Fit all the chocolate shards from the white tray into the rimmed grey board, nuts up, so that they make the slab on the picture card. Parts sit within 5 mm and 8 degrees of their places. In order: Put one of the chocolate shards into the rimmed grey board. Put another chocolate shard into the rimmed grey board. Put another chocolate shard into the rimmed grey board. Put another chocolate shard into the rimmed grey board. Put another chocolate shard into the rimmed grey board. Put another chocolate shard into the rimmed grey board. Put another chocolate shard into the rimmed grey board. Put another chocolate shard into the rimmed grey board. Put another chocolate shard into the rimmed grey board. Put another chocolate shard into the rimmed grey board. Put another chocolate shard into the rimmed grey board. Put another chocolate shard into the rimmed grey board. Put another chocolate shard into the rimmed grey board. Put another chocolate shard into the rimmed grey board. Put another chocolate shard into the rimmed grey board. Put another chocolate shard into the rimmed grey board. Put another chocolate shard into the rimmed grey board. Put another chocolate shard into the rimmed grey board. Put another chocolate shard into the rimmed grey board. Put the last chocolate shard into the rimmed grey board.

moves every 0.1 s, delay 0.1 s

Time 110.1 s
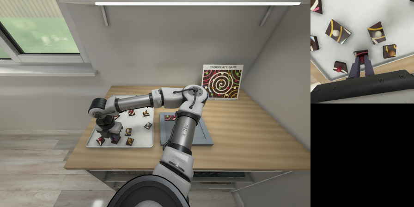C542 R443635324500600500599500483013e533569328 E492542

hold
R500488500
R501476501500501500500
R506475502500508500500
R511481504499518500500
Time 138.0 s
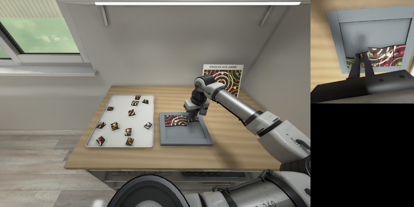C542 R550622348500600500401500484013e583571264 E492542

hold
R500508499
R500515499
R500516499
R499512500
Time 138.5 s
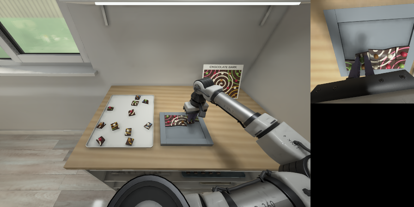C542 R550626347500600500401500484013e583572263 E492542

R499509500
R500507500
R500505500
R500504500
hold
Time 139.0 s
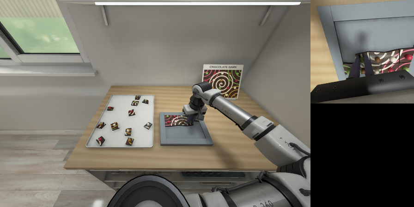C542 R550630347500600500401500484013e583574263 E492542

hold
R500501500500500501512
hold
hold
hold
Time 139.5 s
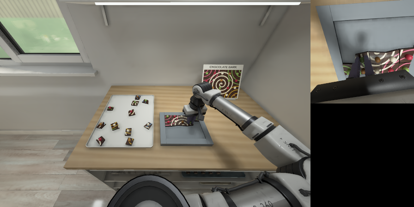C542 R550631347500600500401500484013e583575263 E492542

hold
hold
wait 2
R500489500
R498479500
R488476503500504499500
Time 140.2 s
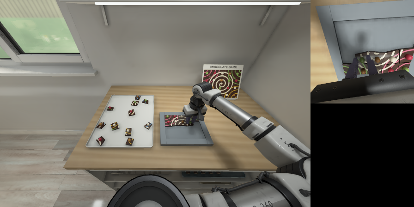C542 R550629347499600500401499484025e583574263 E492542

R475480507499508500500
R460485511500512500500
R449491514500514500500
R443495515500515500500
R441499515500516500500e482493543
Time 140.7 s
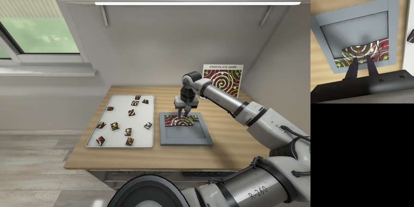C542 R534620352500600500400500500025e579566274 E492542

R441500515500516500500
R441500516500516500500
R441500516500516500500
R441500516500517501500
R441500516500517501500
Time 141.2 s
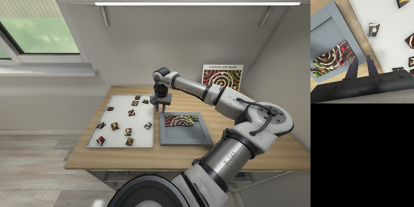C542 R503619360501600500404501529025e567562297 E492542

R440500516500516500500
R440500516500516500500
R441500516501516500500
R441500516501516500500
R440500516501516500500e451501529
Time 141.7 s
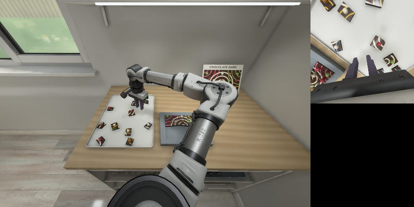C542 R471620369500600500418501557025e545558318 E492542

R441502516500516501500e449505527
R441504516500516501500e447505523
R441507516501516500500e445507520
R442510516501516500500e444509516
R449512515500514500500
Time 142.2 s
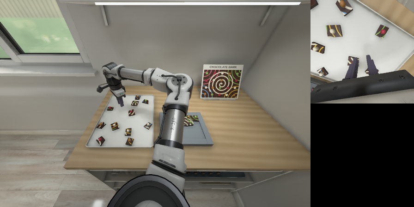C542 R439621378500600500438500579025e516560332 E492542

R458512512500512500500
R470509509501509501500
R481506506501506501500
R491503504
R497502501
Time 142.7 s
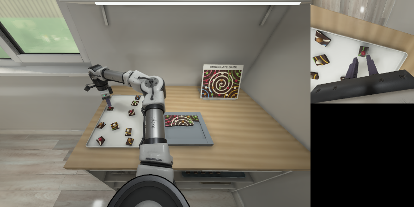C542 R419626383500600500455500589025e495564335 E492542

hold
hold
hold
hold
R500508500
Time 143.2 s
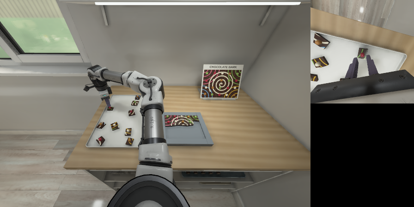C542 R418626383500600500456500590025e494565335 E492542

R499515500
R499517501
R499514501
R500510500
R500507499500500500484
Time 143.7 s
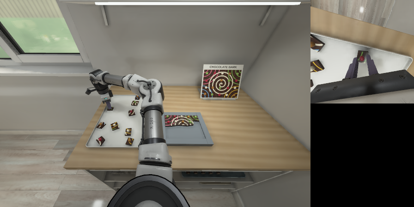C542 R418634384500600500456500590025e494568336 E492542

R500504500
hold
hold
R500500500
hold
R500500500500500500495
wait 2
R500488500
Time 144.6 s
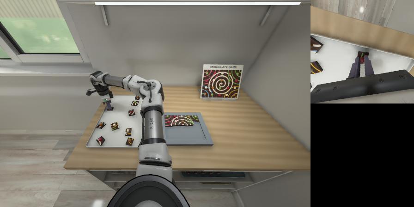C542 R418635384500600500456500590013e494569336 E492542

R502475500500499500500
R511470498501491500500
R522474494500483500500
R537478491500475500500
R548483488500469500500
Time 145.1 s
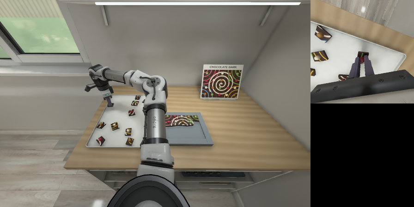C542 R422624383500600500445499583013e499563335 E492542

R555490486500466500500
R558497485499465499500
R560500485499465499500
R560500485499465500500
R560500485499465500500
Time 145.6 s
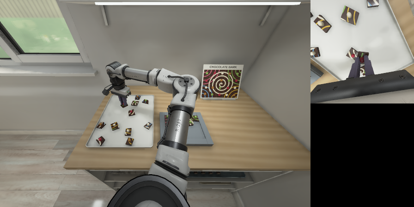C542 R451619375500600501407500537013e528560328 E492542

R559501485499464500500e550510473
R559501485500464500500e548512470
R559500486500465500500
R560500485500465499500
R559500486500465499500
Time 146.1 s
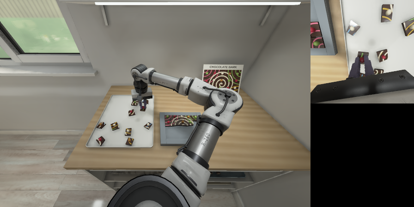C542 R482619367499600500404500472013e554564312 E492542

R559500486500465500500
R559500486499465500500
R559501485499465500500
R559500485500465499500
R559501486500464499500
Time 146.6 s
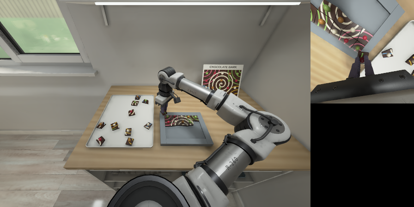C542 R514619359499600500440500420013e573570291 E492542

R559502486500464500500
R559504486500465500500
R558504486500465499500
R552504487500468499500
R544504489500473500500
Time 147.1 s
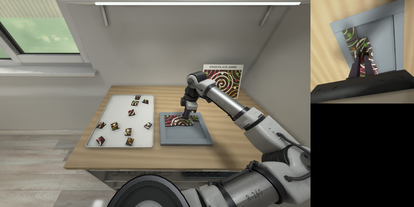C542 R546621351500600500501500400013e582577270 E492542

R531504492500481500500e503498483
R520503495500488499500e501489488
R510501498500494499500e500489494
hold
hold
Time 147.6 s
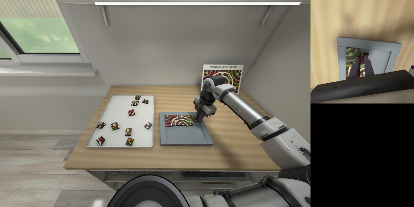C542 R561622347500600500532500405013e584575261 E492542

hold
R499508499
R499515499
R500515499
R500511500500499500500
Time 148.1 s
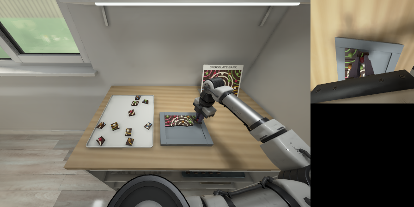C542 R561626347500600500532500405013e584577260 E492542

R500509500
R500507500
R500505500
R500504500
hold
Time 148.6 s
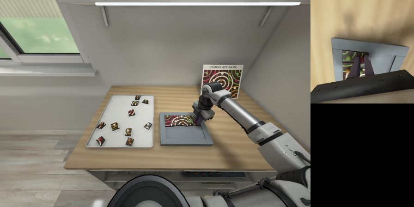C542 R561630347500600500533500405013e584579260 E492542

hold
R500501500500500500512
hold
hold
hold
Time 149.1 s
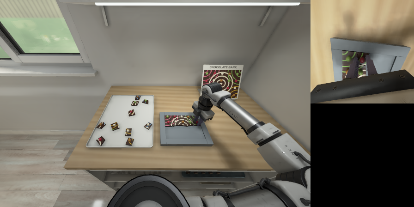C542 R561631347500600500533500405025e584580260 E492542

hold
hold
R500490500
R498480500500502500500
R486476500500509500500
R472480500500517500500
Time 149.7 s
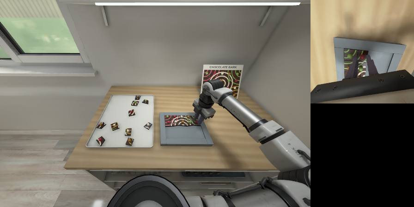C542 R560626347500600500530500405025e584577260 E492542

R457485500500525500500
R446490499499531500500
R439495499499534501500
R437499499500535501500
R437502499500536500500
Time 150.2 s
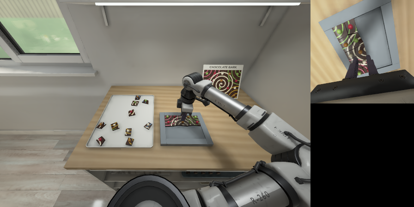C542 R534620347500600500479500402025e581570269 E492542

R437504499500536500500
R437507499500536501500
R439510499500535501500
R446511499500532500500
R454511499500527500500
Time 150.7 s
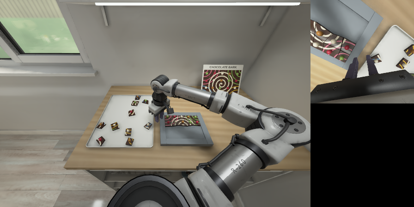C542 R501623347500600500424500435025e572562288 E492542

R467509500500520501500
R479507500500513501500
R490503500
hold
hold
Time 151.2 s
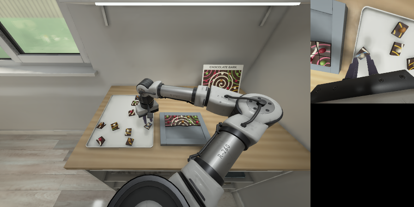C542 R488627347500600500410500457025e564559300 E492542

R500500500500500500500
hold
R500502500
R500507501
R500514501
R500516500
R500513499
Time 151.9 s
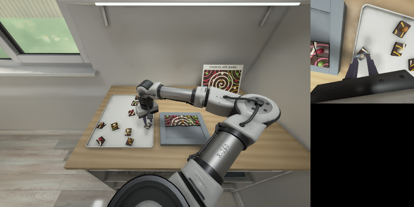C542 R488630347500600500410500457025e564560300 E492542

R500509500
R500507500500500500484
R500504500
R500502500
hold
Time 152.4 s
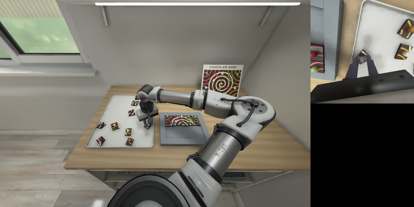C542 R487635347500600500410500457018e564562301 E492542

hold
hold
R500501500500500500496
R500501500500500500504
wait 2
R500488500
R501477500500499500500
R504479499500492500500
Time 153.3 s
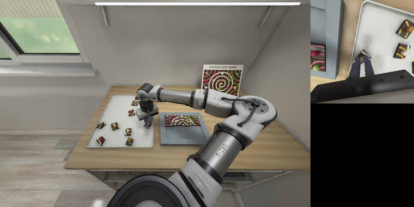C542 R487631347500600500410500456013e564562301 E492542

R506487498500484500500
R510491497500476500500
R513491496500471500500
R515491495500468500500
R516492495500467500500
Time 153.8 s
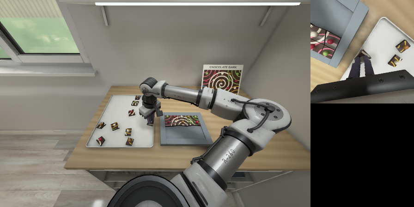C542 R492624345500600500433500426013e567561296 E492542

R517495495500466500500
R517497495500466500500
R518498495500467500500e511516487
R517499495500467500500e510515487
R518500495500466500500
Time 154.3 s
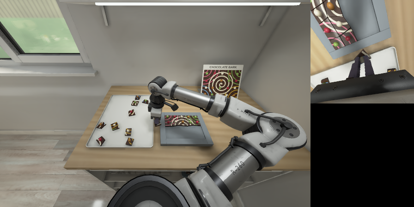C542 R502622343500600500489500401013e573566289 E492542

R518500495500466500500
R518499494500467500500
R518499494500467500500
R518499495500467499500
R517500495500467499500
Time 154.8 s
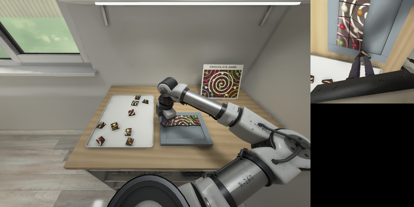C542 R511621340499600500549501413013e578572280 E492542

R515500495500470500500
R513500496500475500500
R510500497500482500500
R507500498500488500500
R503500500500494500500
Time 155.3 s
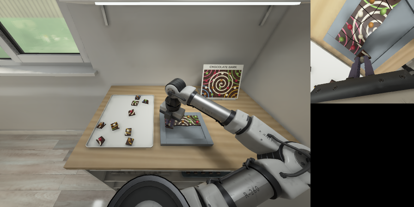C542 R519621337500600500583500444013e581577273 E492542

hold
hold
hold
R499508500
R498515501
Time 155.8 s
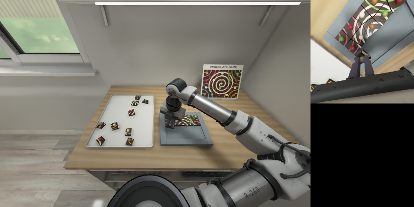C542 R519622337500600500584500445013e581577274 E492542

R498516501
R499512501
R499508500
R500507500
R500506500
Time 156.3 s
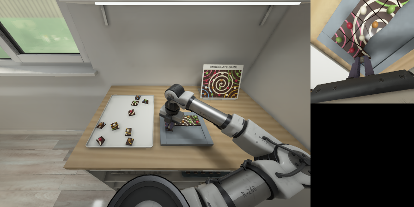C542 R518628338500600500584500445013e581581274 E492542

R500504500
R500502500
hold
hold
R500501500500500500512
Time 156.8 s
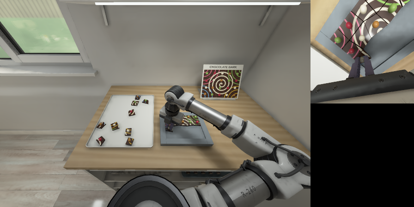C542 R518630338500600500584500445013e581581274 E492542

hold
hold
hold
hold
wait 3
R500491500
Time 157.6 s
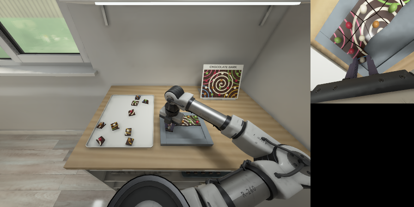C542 R518630338500600500584500445025e581582274 E492542

R498482500
R487478501
R472480503
R456485504
R445491505499501500500
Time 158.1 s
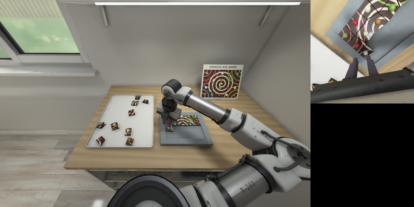C542 R512622338500600501584500445025e579576279 E492542

R439495505
R436499505500501500500
R435500506
R436500506500501500500
R436500506
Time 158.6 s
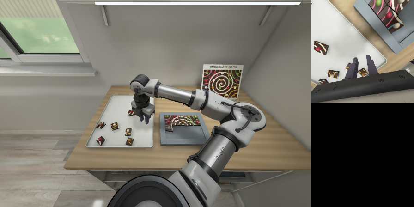C542 R480619341501600500583499444025e562569306 E492542

R435501506500501501500
R435502506
R436504506501501501500
R436507506
R438510506500501500500
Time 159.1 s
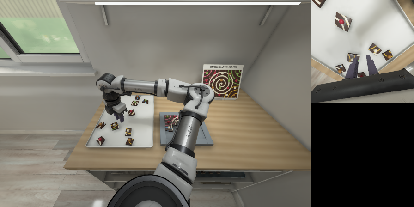C542 R442620345500600500582500443025e527566330 E492542

R444512505
R453512505
R467509504501500501500
R479507503
R490504502
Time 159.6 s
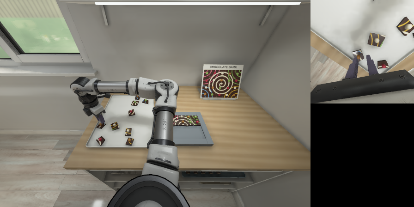C542 R418625347501600499581499442025e507568335 E492542

hold
hold
hold
hold
R500507500
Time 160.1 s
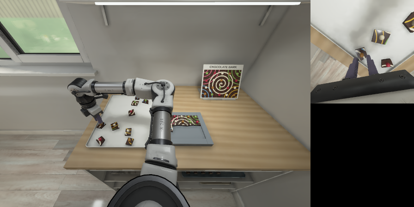C542 R415626347500600500581500442025e505568336 E492542

R499514500
R499516500
R499513500
R500510500
R500507500500501500484
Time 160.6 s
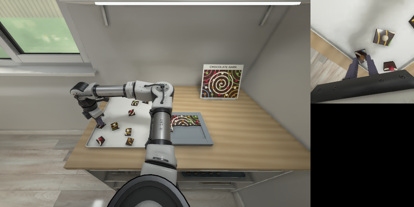C542 R415632347500600500581500442025e505571336 E492542

R500504500
R500502500
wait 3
R500500500500500500495
hold
hold
R500488500
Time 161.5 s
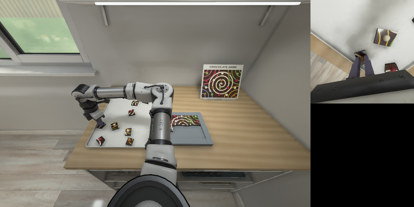C542 R415634347500600500581500441013e504572336 E492542

R502476500500501500500
R509473500500508500500
R519477499500517500500
R531479498500525500500
R540482497500530500500e539489489
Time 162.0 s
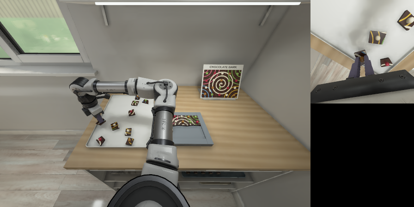C542 R419624347500600500573500432013e509567335 E492542

R547489496499533500500
R550496496499534500500
R551500495499535499500
R551501495500535499500
R551500496500534499500
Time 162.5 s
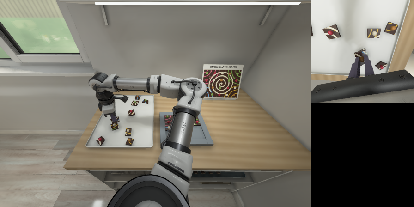C542 R444619345500600500521500402013e532561326 E492542

R551500496499534500500
R551500496499534500500
R551500496500534500500
R551500496500534499500
R551500496500535499500
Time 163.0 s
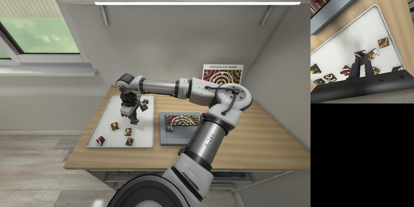C542 R471619343499600500459500409013e555557309 E492542

R551500496499535500500
R551501496499534500500
R550502495500534499500
R550502496500534499500
R551502496500534500500e521510460
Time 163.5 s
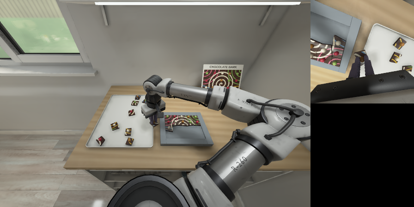C542 R498620340500600500412500452013e570554286 E492542

R550503496500533500500e520518464
R545504497500530500500e514512468
R538503497500526499500e508502473
R527502498500519499500
R517502499500512500500
